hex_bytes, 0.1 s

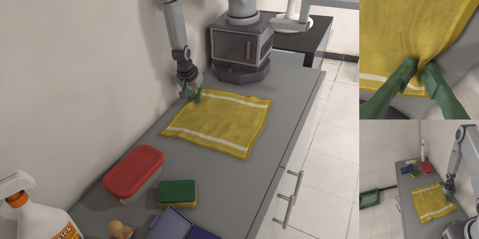R -12 596 829, 13 96 23, -87 0 49, 10. Camera 1434, -7 64 76, 99 11 0

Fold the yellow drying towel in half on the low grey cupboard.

8037F0803800800800F35
